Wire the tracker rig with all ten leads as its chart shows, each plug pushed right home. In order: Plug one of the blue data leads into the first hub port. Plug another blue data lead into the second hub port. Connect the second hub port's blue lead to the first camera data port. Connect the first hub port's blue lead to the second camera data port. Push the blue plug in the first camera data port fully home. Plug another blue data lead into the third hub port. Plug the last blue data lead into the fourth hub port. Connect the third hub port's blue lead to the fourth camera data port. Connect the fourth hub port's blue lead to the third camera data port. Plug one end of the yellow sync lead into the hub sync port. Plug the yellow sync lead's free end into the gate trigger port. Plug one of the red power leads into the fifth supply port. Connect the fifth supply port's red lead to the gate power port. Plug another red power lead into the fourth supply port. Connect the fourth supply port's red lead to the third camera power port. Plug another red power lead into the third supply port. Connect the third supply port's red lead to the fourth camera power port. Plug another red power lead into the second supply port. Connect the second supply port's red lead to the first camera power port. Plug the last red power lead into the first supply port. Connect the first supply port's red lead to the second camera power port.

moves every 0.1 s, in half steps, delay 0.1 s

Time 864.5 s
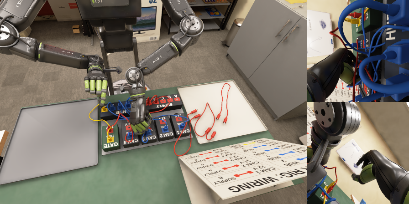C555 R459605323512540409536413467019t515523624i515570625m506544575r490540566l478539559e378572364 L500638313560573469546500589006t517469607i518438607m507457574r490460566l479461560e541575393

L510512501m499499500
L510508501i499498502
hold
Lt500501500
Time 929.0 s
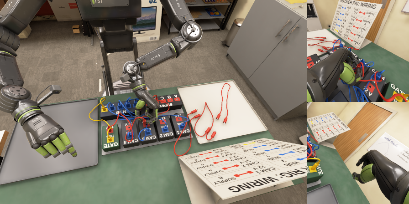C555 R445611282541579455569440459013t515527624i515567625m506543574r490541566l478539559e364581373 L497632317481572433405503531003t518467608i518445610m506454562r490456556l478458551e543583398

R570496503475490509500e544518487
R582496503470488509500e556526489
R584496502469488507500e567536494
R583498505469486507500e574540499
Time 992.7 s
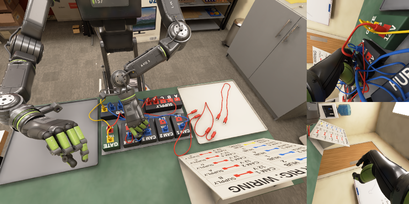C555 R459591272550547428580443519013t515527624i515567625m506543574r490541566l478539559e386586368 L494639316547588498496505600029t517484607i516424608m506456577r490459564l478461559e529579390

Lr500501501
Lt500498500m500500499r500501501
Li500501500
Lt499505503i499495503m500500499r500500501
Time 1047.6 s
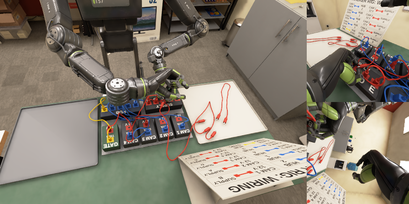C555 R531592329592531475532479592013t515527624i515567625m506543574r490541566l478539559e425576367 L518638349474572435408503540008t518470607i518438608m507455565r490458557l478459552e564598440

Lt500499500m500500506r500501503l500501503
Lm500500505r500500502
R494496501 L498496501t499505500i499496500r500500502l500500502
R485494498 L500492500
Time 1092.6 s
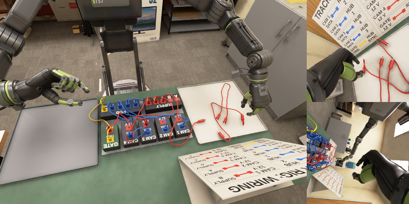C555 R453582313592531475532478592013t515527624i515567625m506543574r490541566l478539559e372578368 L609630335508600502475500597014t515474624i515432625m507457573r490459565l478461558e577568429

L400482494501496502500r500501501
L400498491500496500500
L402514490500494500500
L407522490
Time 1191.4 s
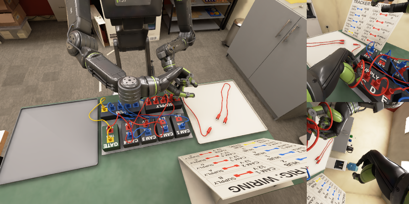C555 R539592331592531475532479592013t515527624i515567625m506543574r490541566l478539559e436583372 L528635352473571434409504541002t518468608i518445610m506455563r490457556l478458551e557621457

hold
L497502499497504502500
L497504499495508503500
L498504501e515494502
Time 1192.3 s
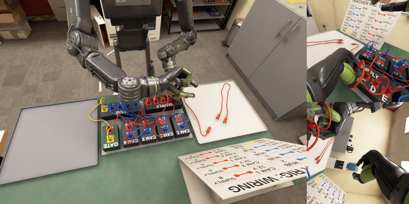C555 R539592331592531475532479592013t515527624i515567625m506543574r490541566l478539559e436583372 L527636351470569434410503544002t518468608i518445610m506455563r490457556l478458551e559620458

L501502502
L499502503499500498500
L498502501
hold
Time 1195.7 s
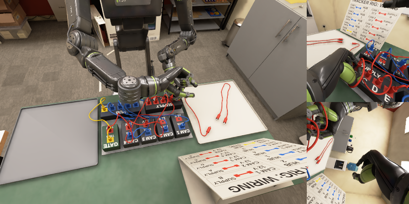C555 R539592331592531475532479592013t515527624i515567625m506543574r490541566l478539559e437583372 L528638351470568433410504544002t522467608i519445609m506455563r490457556l478458551e559620459

L497512502
L495514503
hold
hold
L495514503
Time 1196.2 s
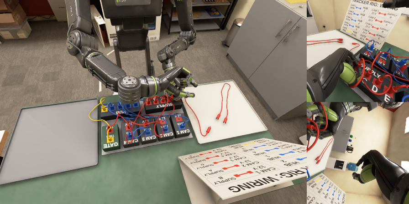C555 R539592331592531475532479592013t515527624i515567625m506543574r490541566l478539559e437583372 L528638351471568433410505544002t522467608i519445609m506455563r490457556l478458551e559620459

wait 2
L495512503506500499500
L495512503510500496500
L495510503511500495500
L496508505511500495500
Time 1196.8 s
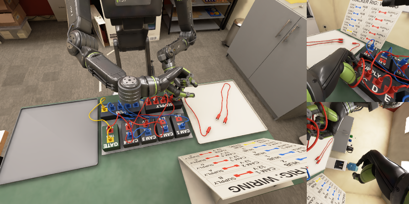C555 R539592331592531475532479592013t515527624i515567625m506543574r490541566l478539559e437583372 L528638351472571435410504544002t522467608i519445609m506455563r490457556l478458551e559620458

L496508505511500495500
L496506505510502494500
L496506505510502494500
L496506505511500495500
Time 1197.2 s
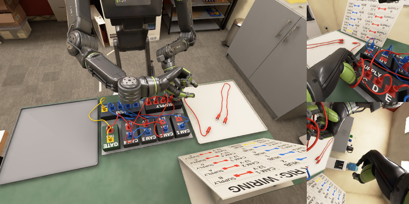C555 R539592331592531475532479592013t515527624i515567625m506543574r490541566l478539559e436583372 L528638351474576440411505545002t522467608i519445609m506455563r490457556l478458551e558620455

hold
L497508507503500498500
hold
hold
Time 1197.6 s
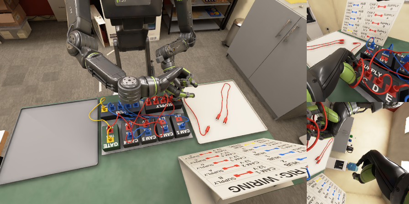C555 R539592331592531475532479592013t515527624i515567625m506543574r490541566l478539559e436583372 L528638351476578443411505544002t523467608i519445609m506455563r490457556l478458551e557620453

L497508507499500498500
L497508507495500496500
L497508507494500494500
L499508506494500494500
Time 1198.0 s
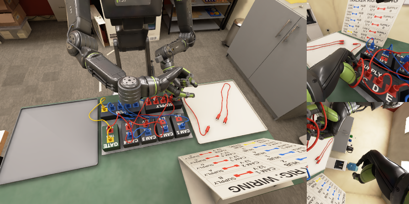C555 R539592331592531475532479592013t515527624i515567625m506543574r490541566l478539559e436583372 L528638351478577440411508544002t523467608i519445609m506455563r490457556l478458551e557621454

L499508506492502495500
L498508504492502495500e507498507
Le506500501
hold
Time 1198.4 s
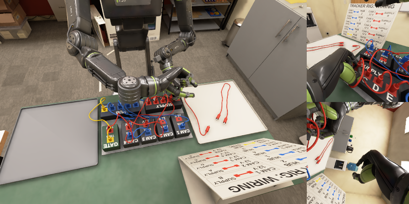C555 R539592331592531475532479592013t515527624i515567625m506543574r490541566l478539559e436583372 L528638351480574436411514544002t523467608i519445609m506455563r490457556l478458551e558621456

hold
hold
L500510504
L500512504
L500514504502498499500
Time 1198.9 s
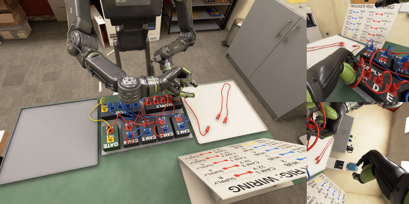C555 R539592331592531475532479592013t515527624i515567625m506543574r490541566l478539559e437583372 L528638351480574436411514544002t523467608i519445609m506455563r490457556l478458551e558621456

L500516504
hold
hold
hold
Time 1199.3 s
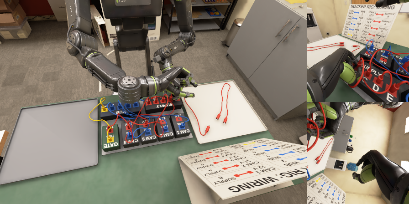C555 R539592331592531475532479592013t515527624i515567625m506543574r490541566l478539559e437583372 L528638351480573435411514543002t523467608i519445609m506455563r490457556l478458551e558621456

L500518504
L500522504
hold
L500514504
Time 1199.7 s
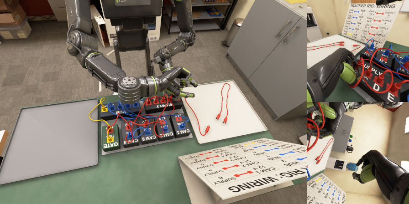C555 R539592331592531475532479592013t515527624i515567625m506543574r490541566l478539559e437583372 L528639351480574435411514543002t523467608i519445609m506455563r490457556l478458551e557621456

hold
hold
L500504504502500499500
L501494502500500500500
L501492502
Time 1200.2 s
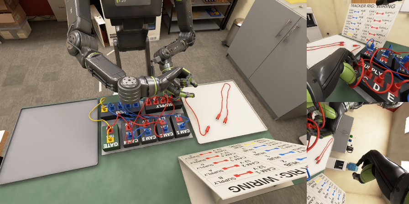C555 R539592331592531475532479592013t515527624i515567625m506543574r490541566l478539559e437583372 L528639352480574435411514543002t523467608i519445609m506455563r490457556l478458551e557621456

hold
hold
L501496502t500474480i507526477m500500501r500500501l500500501
L501500502t498484490i503513489m500501505r500501504l501501503
Lt495499497i500496497m500501509r500502508l501502507
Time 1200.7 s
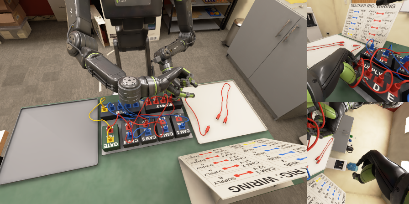C555 R539592331592531475532479592013t515527624i515567625m506543574r490541566l478539559e436583372 L528639351480574435411514543002t523467608i518445609m506455563r490457556l478458551e557621457

Lt495505500i499489499m500501509r500501506l500502504
L503498505t494506500i499488499m500500506r500501503l500501502
L504494507t496506500i499491500m500500503r500500502l500500502
L505490511t498502499i499498500m500500502r500500502
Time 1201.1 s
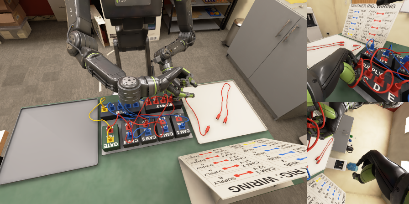C555 R539592331592531475532479592013t515527624i515567625m506543574r490541566l478539559e436583372 L528639352480574435411514543011t518471607i518434607m506456573r490459563l478460556e558621457

L507486515t500500499r500500502
L510482513r500500502l500500502
L515480509t501499500i500501500r500501501e520492502
L521476503
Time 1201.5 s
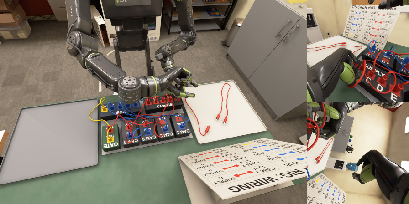C555 R539592331592531475532479592013t515527624i515567625m506543574r490541566l478539559e436583372 L530637354480573435411514543012t517472606i517434608m506457574r490459565l478460558e559620459

L522470498l501501501
L523462495
L525454494
L522446494
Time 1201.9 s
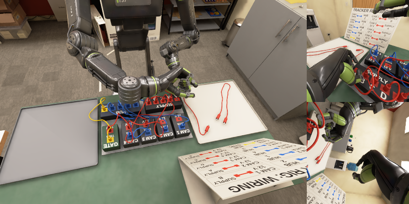C555 R539592331592531475532479592013t515527624i515567625m506543574r490541566l478539559e436583372 L535631354480573435411514543011t517472607i517434608m506457574r490460566l479461560e564618458

L520444495e520486476
L515454498
L509468499
L503484501
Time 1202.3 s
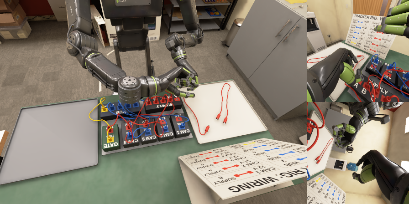C555 R539592331592531475532479592013t515527624i515567625m506543574r490541566l478539559e436583372 L540620353480573435411514543011t517472607i517434608m506457574r490460566l479461560e568616454

hold
hold
R457498484 L509498495503500498500t500502500i500499500
R416498467 L520500487511502495500
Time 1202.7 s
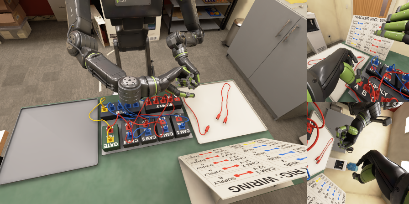C555 R539592331592531475532479592013t515527624i515567625m506543574r490541566l478539559e436583372 L540618353480573435411514543011t517472607i517434608m506457574r490460566l479461560e568616454

R398498457 L535500476518504491500
R408498461 L548502468524504490500
R444496478 L560504463529504489500
R482496494 L562504464529506487500e528464447
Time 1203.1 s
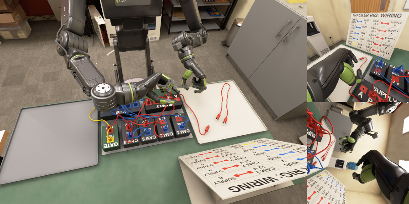C555 R520593322592531475532479592013t515527624i515567625m506543574r490541566l478539559e427582371 L548620348483582446413513547013t517473607i517433608m506457574r490460566l479461560e572612447

L558508464529506487500e523464446
Re498492497 L551514461530504488500e509468443
L542520458532502487500
L532526457531502486500
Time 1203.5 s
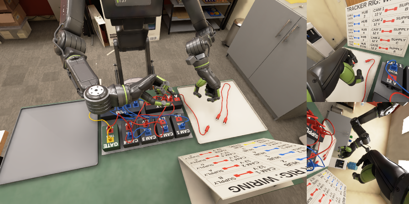C555 R519592321592531475532479592013t515527624i515567625m506543574r490541566l478539559e425581370 L563623339490595470416509554013t517473607i517433608m506457574r490460566l479461560e576604432

L526530455529504487500
L526532455530502488500
L525532456530502488500
L522530460526502489500
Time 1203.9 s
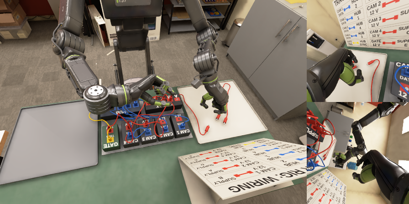C555 R518592321592531475532479592013t515527624i515567625m506543574r490541566l478539559e425581370 L569630331498600491418504556013t517473607i517433608m506457574r490460566l479461560e573599422

L517522471518500491500
L510512482512500493500
L505504492
hold
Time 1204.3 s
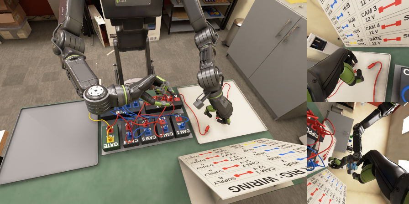C555 R518592321592531475532479592013t515527624i515567625m506543574r490541566l478539559e425582370 L573636324505600507418500558013t517473607i517433608m506457574r490460566l479461560e567594411

R498498504
hold
L498500501
L494510499
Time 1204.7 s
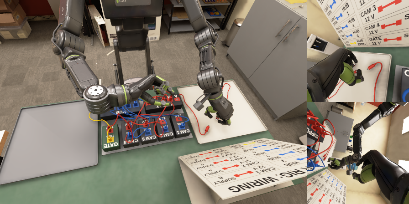C555 R518592321592531475532479592013t515527624i515567625m506543574r490541566l478539559e425582370 L574636324505600507418500558013t517473607i517433608m506457574r490460566l479461560e567594411

L490524495500498500500
L484542489500496500500
L481552484500496500500
L482550486499496498500
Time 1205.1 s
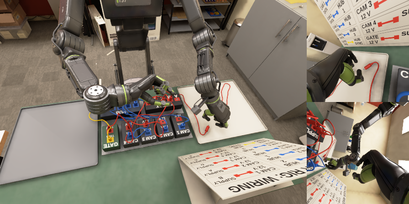C555 R518592321592531475532479592013t515527624i515567625m506543574r490541566l478539559e425582370 L571644322505600507417500556013t517473607i517433608m506457574r490460566l479461560e561595408

L488540491
L493526497
L498516501500500500500
L499510503
